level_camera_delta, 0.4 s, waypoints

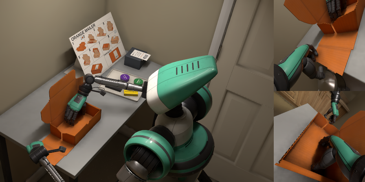R -154 1342 1351, -2 100 0, -51 -1 -86, 83, tips 15 -4 124, 21 93 125, 4 94 125, -12 97 122, -27 95 107. L -297 1363 1093, -4 99 14, 36 15 -92, 28, tips 16 -17 107, 16 -76 107, 6 -44 74, -10 -40 66, -21 -39 60. Base. Camera 2158, 8 64 77, 99 -12 0

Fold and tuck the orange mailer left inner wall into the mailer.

R501517502500500498499t500503500i500501500m499501501r500500500l500502500 L506504510500500500500t500500500i500499501m500500500r499500500l500500500 B500500500
